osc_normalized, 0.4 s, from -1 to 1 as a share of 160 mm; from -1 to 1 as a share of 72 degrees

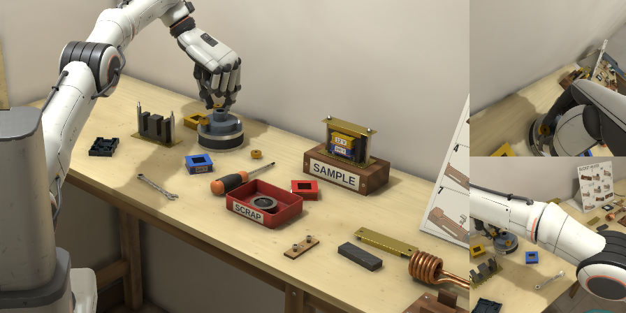R 713 -377 86, 1 0 -100, -46 -89 0, 9, tips 20 45 176, 23 86 178, 9 63 89, -14 60 80, -31 59 73. Base. Camera -1066 -263 799, 90 -8 -43, -8 -100 1

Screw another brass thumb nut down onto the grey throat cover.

[-0.001, 0.000, 0.004, -0.002, 0.002, 0.123, 0.87, -0.022, -0.083, 0.022, -0.008, 0.087, 0.023, 0.000, 0.000, 0.000, 0.000, 0.000, 0.000, 0.000, 0.000, 0.000, 0.000, 0.000, 0.000]
